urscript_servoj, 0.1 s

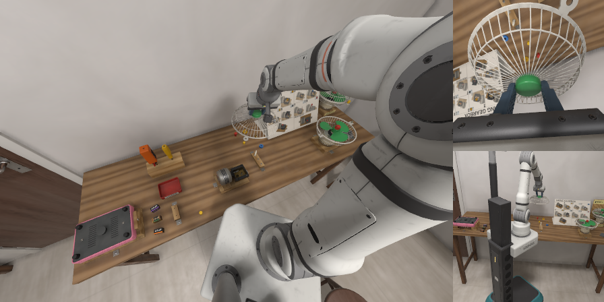R joints -24 5 120 -2 30 3, 509 195 358, 39 16 -90, -37 93 0, 41. Torso joints 575. Base. Head 17 56. Camera -8 171 795, 54 17 -82, 30 -96 0
servoj([-0.4160, 0.0805, 2.0996, -0.0265, 0.5223, 0.0550])
rq_move(159)
set_torso([0.575])
set_base([0.000, 0.000, 0.0000])
set_head([0.2998, 0.9698])

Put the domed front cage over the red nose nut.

servoj([-0.2784, 0.1220, 2.0858, -0.0370, 0.4949, 0.0549])
rq_move(183)
set_base([0.000, 0.000, -0.0007])
